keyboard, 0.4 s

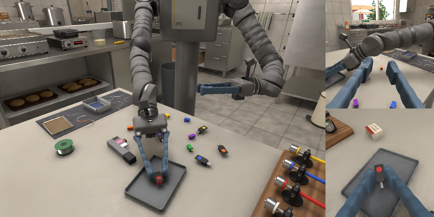R -18 387 373, 17 50 -85, -98 1 -19, 18. L 137 260 627, -99 0 -11, -11 17 98, 28. Camera 415, 0 47 88, 100 1 0

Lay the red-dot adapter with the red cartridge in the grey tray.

R> r3 z15 L> a2 f1 w1 k1 l1
